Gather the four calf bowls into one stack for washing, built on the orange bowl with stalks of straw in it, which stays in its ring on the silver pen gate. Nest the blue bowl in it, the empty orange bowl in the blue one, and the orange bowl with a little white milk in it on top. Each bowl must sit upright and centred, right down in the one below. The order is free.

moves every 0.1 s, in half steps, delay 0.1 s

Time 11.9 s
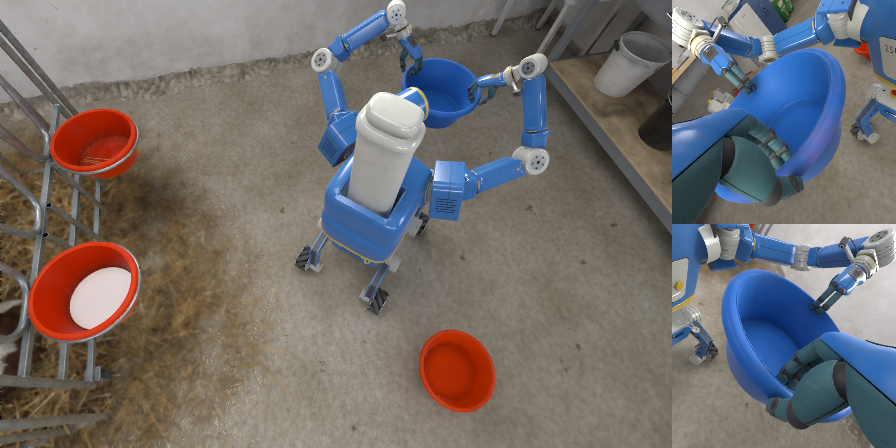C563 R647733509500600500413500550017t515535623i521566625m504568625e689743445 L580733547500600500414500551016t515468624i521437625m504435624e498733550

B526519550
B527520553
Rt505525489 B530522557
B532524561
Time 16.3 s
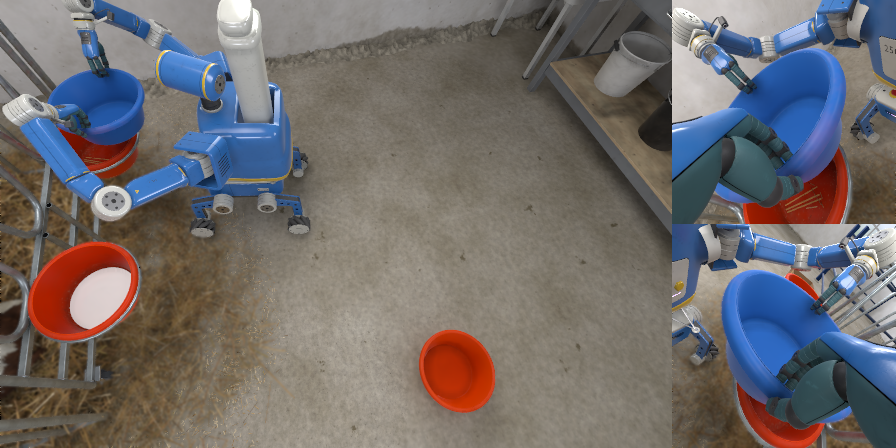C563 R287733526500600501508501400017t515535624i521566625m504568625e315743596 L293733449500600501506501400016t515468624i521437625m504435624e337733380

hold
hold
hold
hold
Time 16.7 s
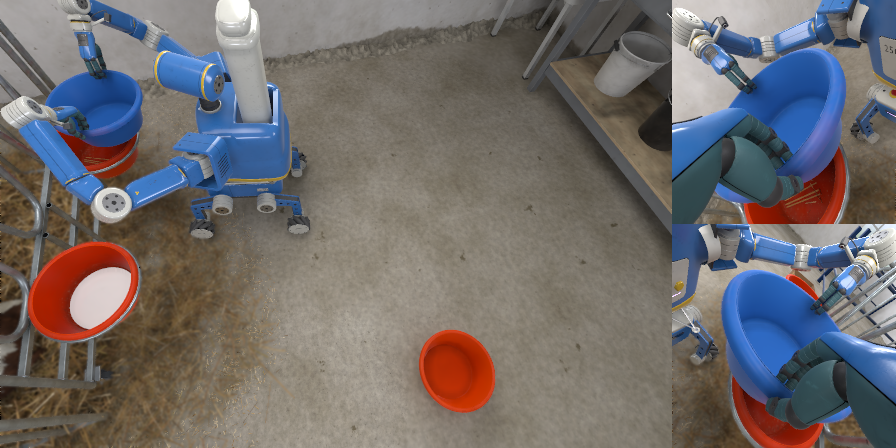C563 R286733524500600501509501400017t515535624i521566625m504568625e312743594 L293733448500600501507501400016t515468624i521437625m504435624e338733378

hold
R477496494500496500500 L484496496500496500500
R445496487500492500500e482486468 L467496490500492500500
R414500480500488500500e473474450 L446500485500488500500
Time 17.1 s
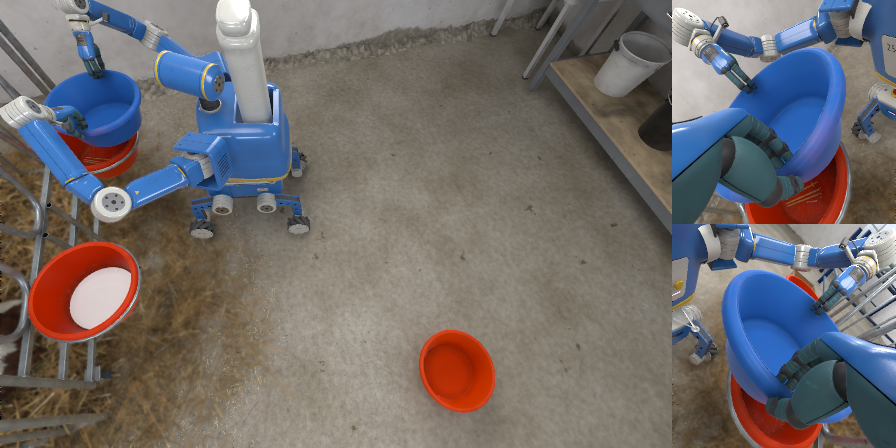C563 R283733523500600500510500401017t516535624i521566625m504568625e312743593 L291733447500600501509501400016t515468624i521438625m504435624e338733378

R398504476500486500500e468476435 L438506484500486500500
R396526475500486500500e464492430 L436526483499486502500
R408552478501488503500e470508442 L442552483499488502500
R436582483501492503500 L459582490500490500500
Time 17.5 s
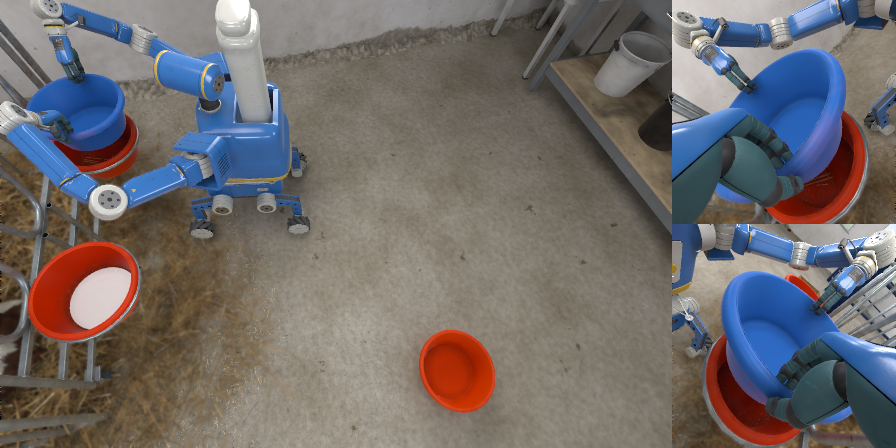C563 R264737519501600500520500402017t516535624i521566625m504568625e305739582 L279737444500600501518501402016t515468624i521437625m504435624e334734380

R463600491 L477598494
R486602497500498500500 L492600499
R497588501 L500590500
R502570501 L502570501e512528485
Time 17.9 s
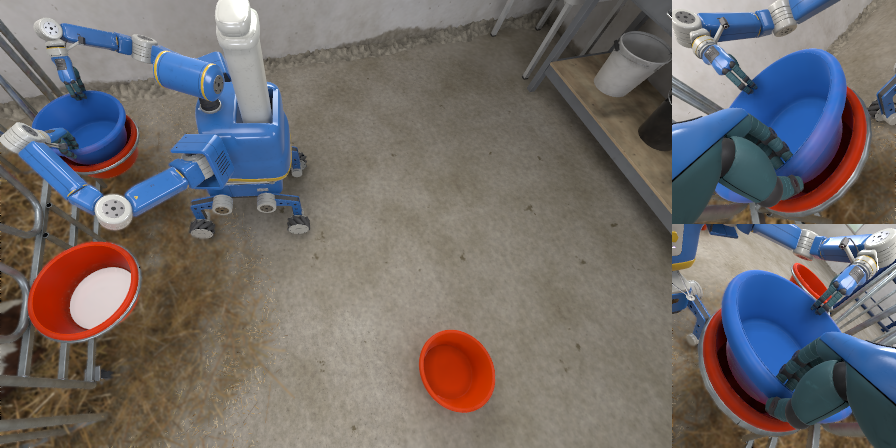C563 R257756517500600500523500403017t516535624i521566625m504568625e303748580 L274756443500600501521501402016t515468624i521437625m504435624e335743377

R502556501 L502554501e510518489
R502540501t503525489 L502540501
R502528501 L502530501
R502522501 L502522501
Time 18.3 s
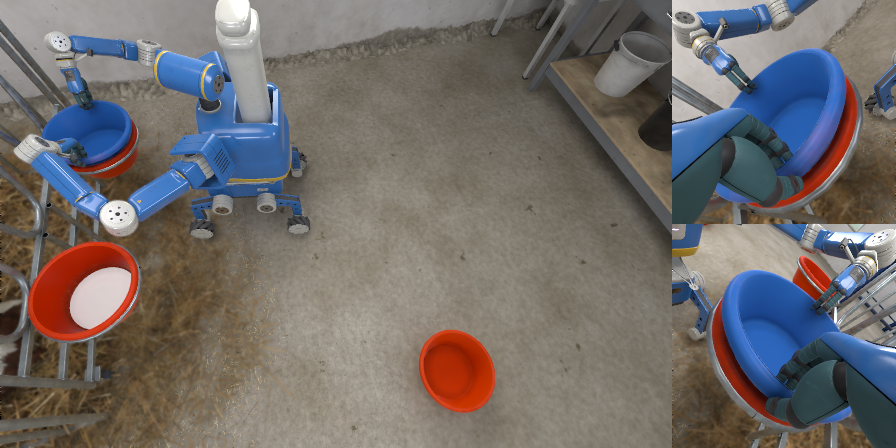C563 R256767517500600500523500403016t515535623i521566625m504568625e304756583 L274768443500600501521501402016t515468624i521437625m504435625e338748374

R502516501 L502514501
R500506500 L502506501
hold
R500498500
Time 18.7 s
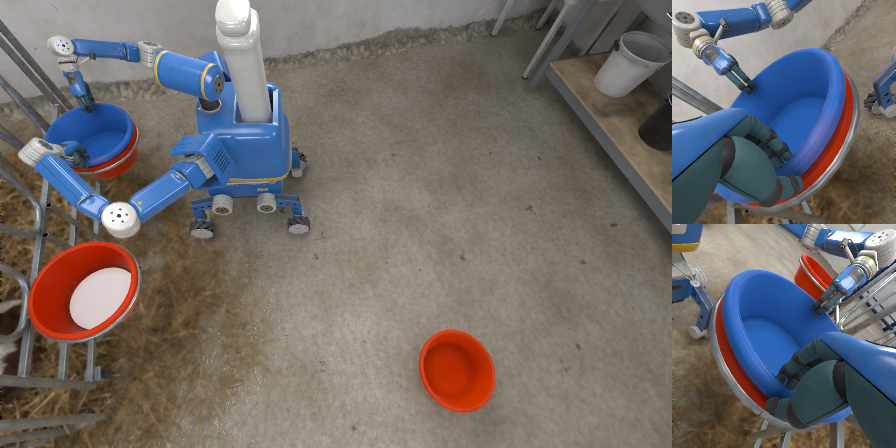C563 R256771517500600500523500403016t515535623i521566625m504568625e305759584 L274771443500600501521501402016t515468624i521437625m504435625e339749373

hold
hold
Rt502513496i500491498m500496499 Lt502485495i500509497m500504498
Rt501500500i500499500m500499500 Lt500499500i500501500m500501500
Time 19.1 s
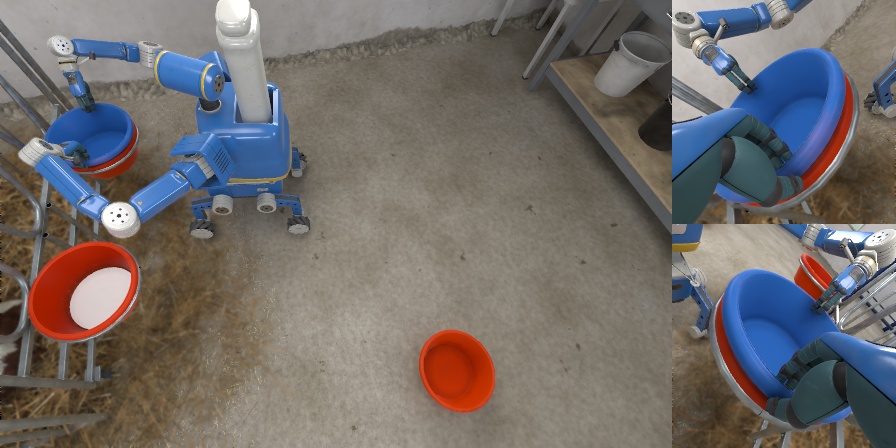C563 R256771517500600500523500403017t515535623i521566625m504568625e305759584 L274771443500600501521501402016t515468624i521437625m504435625e339749373

R502496501t500498500i500502500m500502500 L502496501t500502500i500498500m500498500
R502492501t500496500i500504500m500504500 L502494501t500504500i500496500m500496500
R502480501t500486500i500510500m500511500 L500480500t500511500i500490500m500489500
R502464501t500484500i500511500m500510500 L500464500t500514500i500487500m500488501
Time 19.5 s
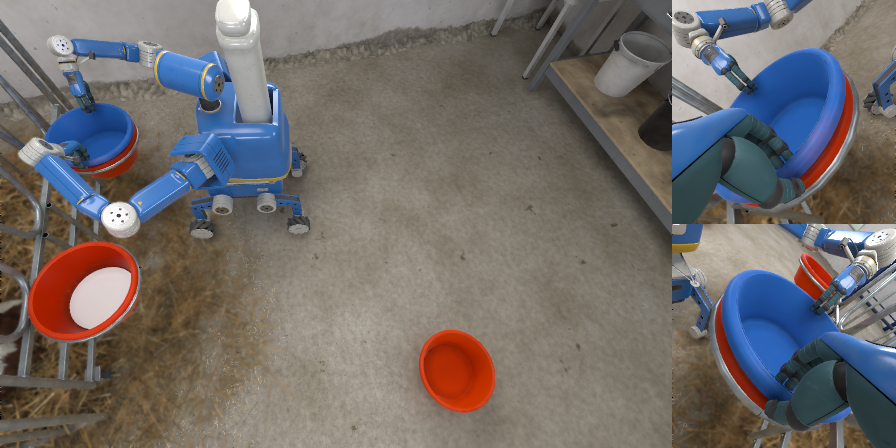C563 R256770517500600500523500403024t515531624i521569625m504571625e305758584 L274770443500600501521501402023t515471624i521434625m504432625e338749374

R502444501t500488500i500505500m500504500 L502442501t500510500i500492500m500494501
R506428500t500495500m500498500e498458489 L506428500t500504500
R526418503499502502500 L518418504499502502500
R550422509500506500500 L533424508498506499500
